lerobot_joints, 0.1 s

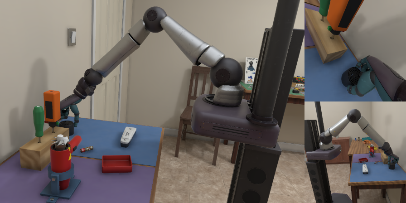R joints 12 61 19 79 32 16 -73, 677 76 42, 0 0 -100, 80 60 0, 36, tips 15 11 124, 15 81 125, 6 44 70, -10 40 62, -21 40 56. Torso joints 721. Base. Camera 96 907 463, 24 -93 -29, -96 -27 9
{"j1.pos": 12.4, "j2.pos": 61.2, "j3.pos": 18.8, "j4.pos": 78.8, "j5.pos": 32.1, "j6.pos": 16.0, "j7.pos": -73.2, "grip.pos": 37, "thumb_x.pos": 14.7, "thumb_y.pos": 11.5, "thumb_z.pos": 124.4, "index_x.pos": 15.3, "index_y.pos": 80.9, "index_z.pos": 125.3, "middle_x.pos": 6.2, "middle_y.pos": 43.6, "middle_z.pos": 69.8, "ring_x.pos": -10.0, "ring_y.pos": 40.2, "ring_z.pos": 62.0, "little_x.pos": -20.9, "little_y.pos": 39.8, "little_z.pos": 55.8, "t1.pos": 720.6, "forward.pos": 0.0, "left.pos": 0.0, "turn_left.pos": 0.0}

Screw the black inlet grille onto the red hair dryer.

{"j1.pos": 11.8, "j2.pos": 59.0, "j3.pos": 17.9, "j4.pos": 79.4, "j5.pos": 32.1, "j6.pos": 17.3, "j7.pos": -71.8, "grip.pos": 22, "thumb_x.pos": 15.8, "thumb_y.pos": 27.2, "thumb_z.pos": 122.3, "index_x.pos": 16.1, "index_y.pos": 65.9, "index_z.pos": 123.3, "middle_x.pos": 6.2, "middle_y.pos": 43.6, "middle_z.pos": 66.8, "ring_x.pos": -10.0, "ring_y.pos": 40.2, "ring_z.pos": 59.0, "little_x.pos": -21.0, "little_y.pos": 39.5, "little_z.pos": 54.6, "t1.pos": 720.7, "forward.pos": 0.0, "left.pos": -0.1, "turn_left.pos": 0.0}
